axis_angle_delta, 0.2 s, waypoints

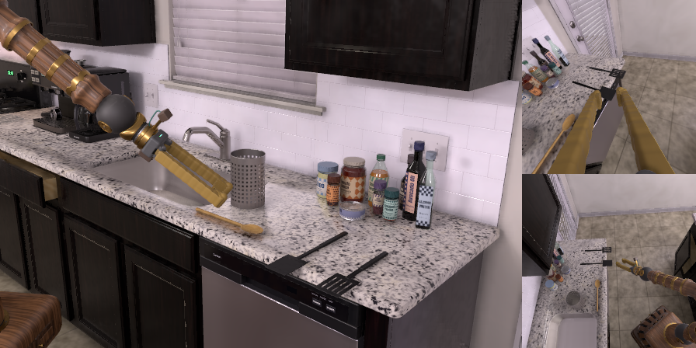R 728 58 211, 79 3 -61, -5 -99 -11, 40. Camera 981 -1225 684, -11 94 -31, 99 12 1

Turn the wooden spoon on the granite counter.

position: -0.5 2.0 -0.6; rotation: 0.70 -0.10 -0.71 0.7
